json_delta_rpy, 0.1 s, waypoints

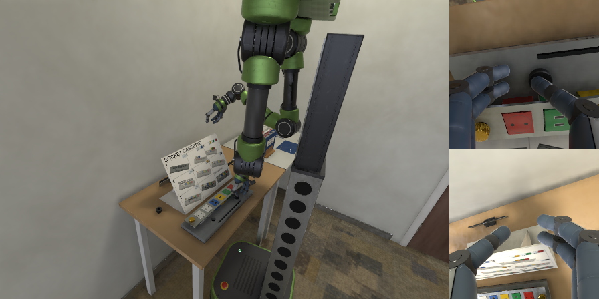R 460 -220 1143, 50 0 -87, -35 -92 -20, 32, tips 0 -25 146, 12 24 146, -12 24 147. L 171 -23 843, 0 -1 -100, 41 91 -1, 25, tips 0 17 143, 12 -25 147, -12 -25 146. Base. Camera -80 851 1568, 34 -82 -46, -91 -41 6

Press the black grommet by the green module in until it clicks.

{"right": {"position": {"x": 0.3, "y": -1.1, "z": 0.1}, "rotation": {"roll": -0.2, "pitch": 0.0, "yaw": 0.5}, "thumb": {"thumb_x": 0.0, "thumb_y": 0.8, "thumb_z": -0.9}, "index": {"index_x": 0.0, "index_y": -0.2, "index_z": 0.0}, "middle": {"middle_x": 0.0, "middle_y": 0.5, "middle_z": 0.0}}, "left": {"position": {"x": -0.4, "y": -2.6, "z": -9.2}, "rotation": {"roll": -1.0, "pitch": 0.8, "yaw": -0.1}, "thumb": {"thumb_x": 0.0, "thumb_y": 2.0, "thumb_z": 1.0}, "index": {"index_x": 0.0, "index_y": 0.1, "index_z": 0.1}, "middle": {"middle_x": 0.0, "middle_y": -0.1, "middle_z": 0.0}}, "base": {"forward": 0.6, "left": 0.2, "turn_left": 0.0}}
